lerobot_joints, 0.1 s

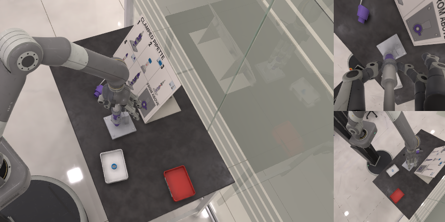R joints -13 37 -20 105 7 47 22, 596 -20 171, 0 0 -100, 61 -79 0, 35, tips 0 -30 175, 30 94 176, 0 28 177, -30 96 176. Torso joints 812. Camera 128 -600 1555, 39 27 -88, 72 -69 11
{"j1.pos": -13.4, "j2.pos": 37.2, "j3.pos": -19.9, "j4.pos": 105.5, "j5.pos": 6.8, "j6.pos": 47.1, "j7.pos": 22.5, "grip.pos": 23, "thumb_x.pos": 0.0, "thumb_y.pos": -29.7, "thumb_z.pos": 175.4, "index_x.pos": 30.3, "index_y.pos": 94.5, "index_z.pos": 176.2, "middle_x.pos": 0.0, "middle_y.pos": 28.4, "middle_z.pos": 176.9, "ring_x.pos": -30.3, "ring_y.pos": 96.3, "ring_z.pos": 175.9, "t1.pos": 812.0}

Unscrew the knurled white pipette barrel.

{"j1.pos": -7.6, "j2.pos": 36.2, "j3.pos": -13.3, "j4.pos": 105.7, "j5.pos": 0.1, "j6.pos": 46.2, "j7.pos": 1.0, "grip.pos": 13, "thumb_x.pos": 0.0, "thumb_y.pos": -3.8, "thumb_z.pos": 165.6, "index_x.pos": 30.3, "index_y.pos": 94.3, "index_z.pos": 176.2, "middle_x.pos": 0.0, "middle_y.pos": -5.6, "middle_z.pos": 163.0, "ring_x.pos": -30.3, "ring_y.pos": 96.5, "ring_z.pos": 175.9, "t1.pos": 812.0}
